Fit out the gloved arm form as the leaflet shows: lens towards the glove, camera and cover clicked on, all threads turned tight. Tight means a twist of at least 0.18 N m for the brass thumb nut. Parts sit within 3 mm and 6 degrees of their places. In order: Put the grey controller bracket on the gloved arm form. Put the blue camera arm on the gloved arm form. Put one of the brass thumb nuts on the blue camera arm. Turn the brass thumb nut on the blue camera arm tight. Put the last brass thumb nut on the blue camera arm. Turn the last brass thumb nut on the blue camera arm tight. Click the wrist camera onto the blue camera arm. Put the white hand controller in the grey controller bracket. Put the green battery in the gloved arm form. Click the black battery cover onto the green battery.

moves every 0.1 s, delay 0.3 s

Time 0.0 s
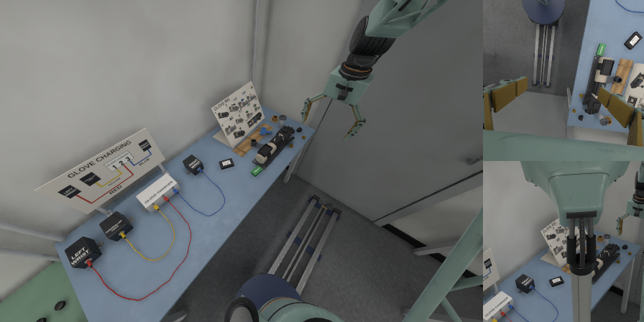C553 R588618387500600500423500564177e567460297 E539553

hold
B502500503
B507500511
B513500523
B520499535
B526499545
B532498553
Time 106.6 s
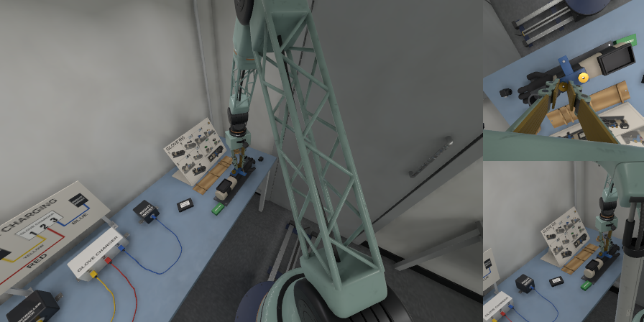C544 R493676430500600500407500464023e511489372 E486544

R500500500500539500500
R500500500500539500500
R500500500500540501500
R500500500500540500500
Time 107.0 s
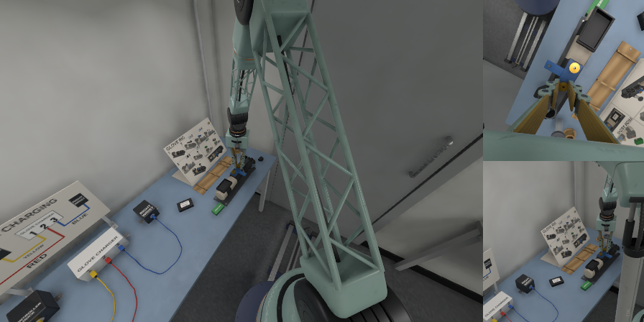C544 R493676429501600500403500525023e510489372 E486544

R500500500500540500500
R500500500500539500500
R500500500500539500500
R500500500500540500500
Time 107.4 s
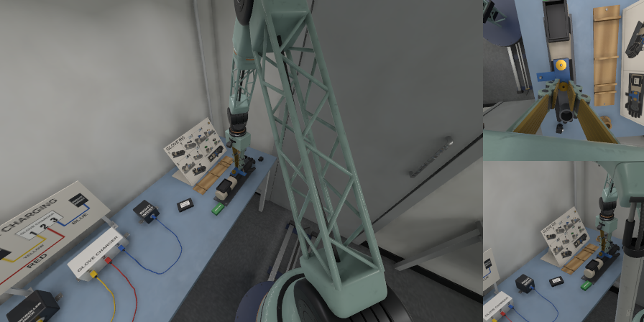C544 R493676430501600500435500576023e510490372 E486544

R500500500500540500500
R500500500500540500500
R500500500500539500500
R500500500501539500500
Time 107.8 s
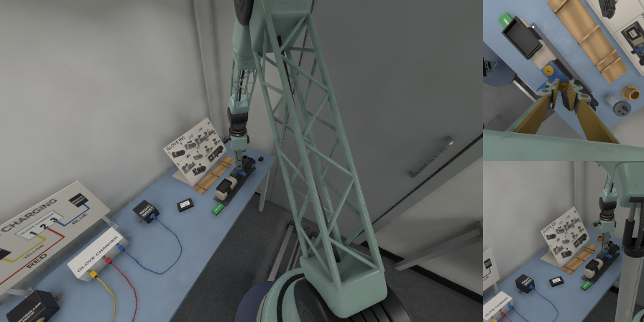C544 R493676430500600500491500600023e510490372 E486544

R500500500501540500500
R500500500500540500500
R500500500500539500500
R500500500500536500500
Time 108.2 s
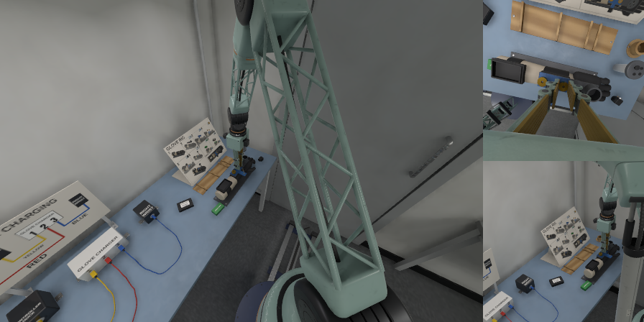C544 R493676430500600500551500586023e511490372 E486544

R500500500500523500500
hold
hold
R500500500500500500500
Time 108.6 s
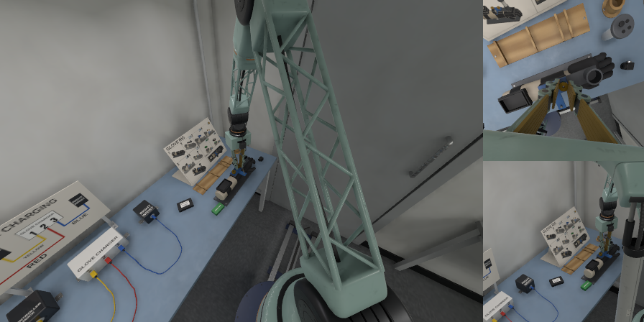C544 R493676430500600500589500546023e511490372 E486544

R500500500500499500510
R500500500500495500500
R500500500500488500500
R500500500500476500500
R500500500500465500500
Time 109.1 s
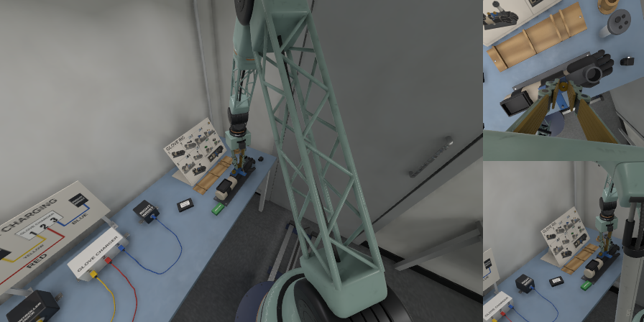C544 R493676430500600500590500544023e511490372 E486544

R500500500500460500500
R500500500500460500500
R500500500500460500500
R500500500500459500500
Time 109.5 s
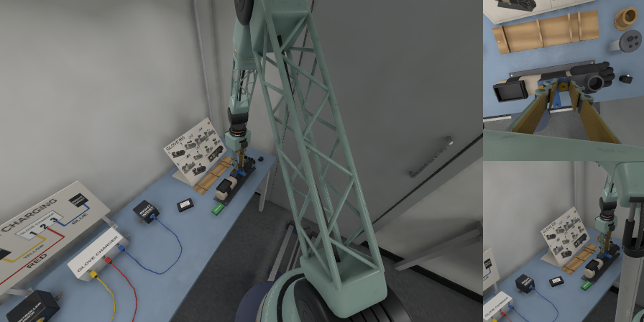C544 R493676430500600500569500573034e511490372 E486544

R500500500500460500500
R500500500500460500500
R500500500500460500500
R500500500500460500500
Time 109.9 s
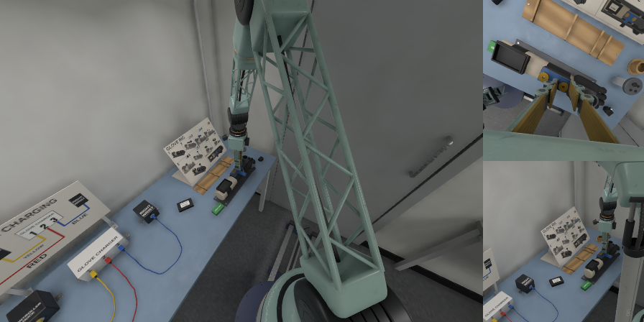C544 R493676430500600500513500599034e511490372 E486544

R500500500500460500500
R500500500500460500500
R500500500500460500500
R500500500500460500500
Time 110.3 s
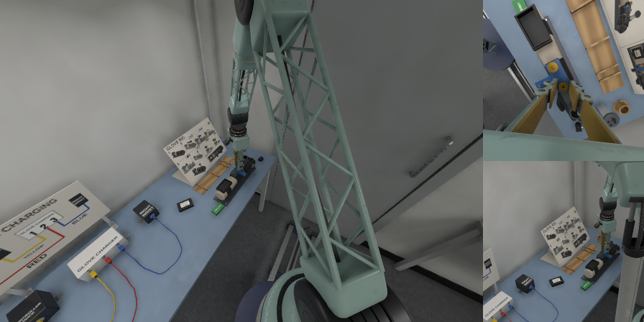C544 R493676430500600500453500588034e511490372 E486544

R500500500500460500500
R500500500500460500500
R500500500500460500500
R500500500500460499500
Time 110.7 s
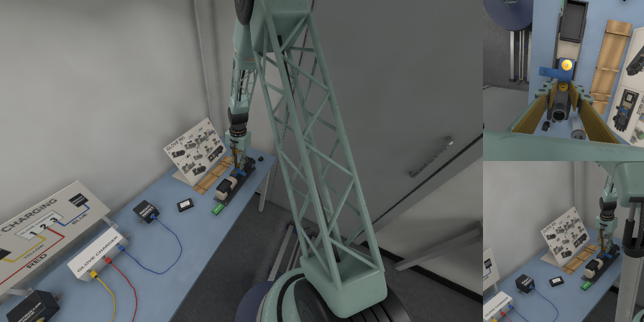C544 R493676430500600500410500544034e511490372 E486544

R500500500500460499500
R500500500500460500500
R500500500500461500500
R500500500500461500500
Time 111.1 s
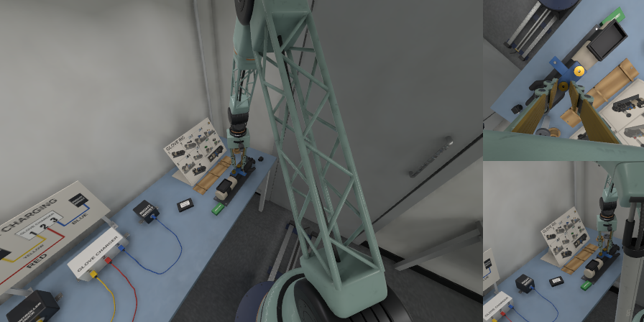C544 R493676430500600500401500483034e510490372 E486544

R500500500500461500500
R501500500500460500500
R500500500500460500500
R500500500500460500500
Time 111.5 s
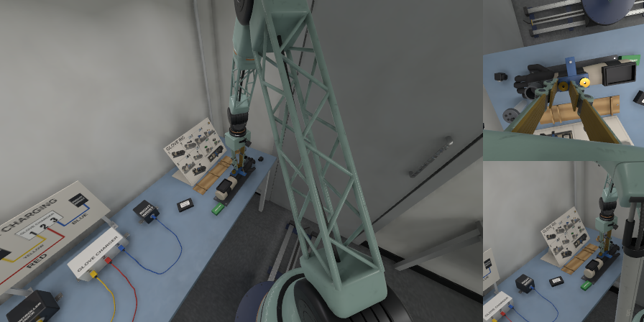C544 R493676430500600500429500429034e510490372 E486544

R500500500500460500500
R500500500500462500500
R500500500500476500500
R500500500500492500500
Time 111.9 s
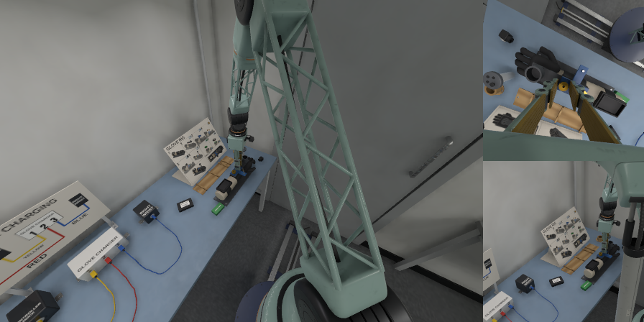C544 R493676430500600500484500401034e511490372 E486544

hold
hold
R500500500500506500482
R500500500500513500500
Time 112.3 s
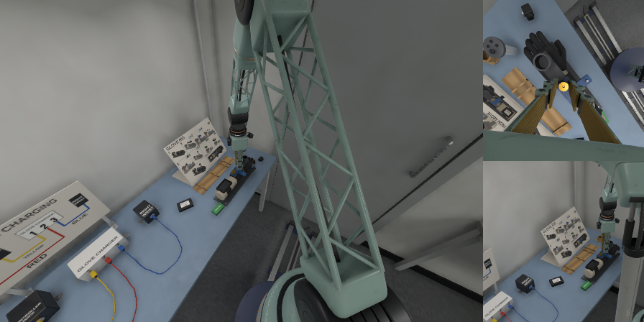C544 R493676430500600500521500402034e511490372 E486544

R500500500500524500500
R500500500500534500500
R500500500500539500500
R500499500500540500500
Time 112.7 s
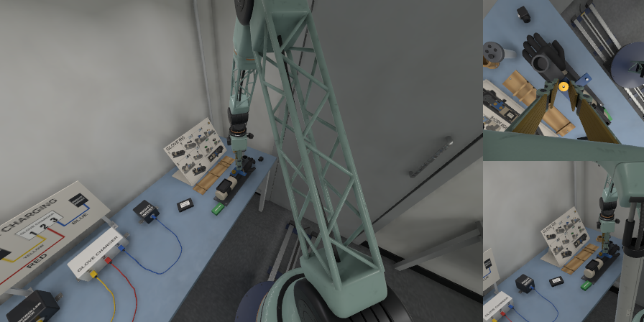C544 R493676430500600500512500401026e511490372 E486544

R500499500500540500500
R500500500500540500500
R500500500500540500500
R500499500500539500500
